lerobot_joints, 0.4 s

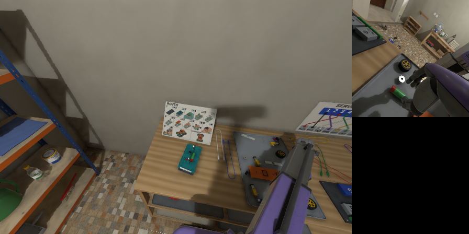R joints 40 81 279 -24 -109 138, 521 -492 865, 0 0 -100, -100 0 0, 32, tips 15 24 121, 24 71 123, 7 71 122, -9 31 78, -18 32 70. Torso joints 691. Base. Camera 46 183 1680, 75 13 -65, 17 -99 0
{"j1.pos": 39.6, "j2.pos": 80.7, "j3.pos": 278.6, "j4.pos": -23.7, "j5.pos": -109.0, "j6.pos": 138.2, "grip.pos": 34, "thumb_x.pos": 14.7, "thumb_y.pos": 24.2, "thumb_z.pos": 121.4, "index_x.pos": 23.8, "index_y.pos": 71.3, "index_z.pos": 123.1, "middle_x.pos": 6.6, "middle_y.pos": 70.9, "middle_z.pos": 122.5, "ring_x.pos": -8.7, "ring_y.pos": 31.5, "ring_z.pos": 78.2, "little_x.pos": -18.4, "little_y.pos": 32.2, "little_z.pos": 70.0, "t1.pos": 690.9, "forward.pos": 0.0, "left.pos": 0.0, "turn_left.pos": 0.0}

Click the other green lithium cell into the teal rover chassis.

{"j1.pos": 39.7, "j2.pos": 80.1, "j3.pos": 279.6, "j4.pos": -23.4, "j5.pos": -108.3, "j6.pos": 139.2, "grip.pos": 34, "thumb_x.pos": 14.7, "thumb_y.pos": 24.0, "thumb_z.pos": 121.4, "index_x.pos": 23.9, "index_y.pos": 71.2, "index_z.pos": 123.1, "middle_x.pos": 6.6, "middle_y.pos": 71.0, "middle_z.pos": 122.5, "ring_x.pos": -8.4, "ring_y.pos": 31.4, "ring_z.pos": 77.6, "little_x.pos": -17.9, "little_y.pos": 32.3, "little_z.pos": 70.0, "t1.pos": 690.9, "forward.pos": 0.0, "left.pos": 0.2, "turn_left.pos": 0.0}
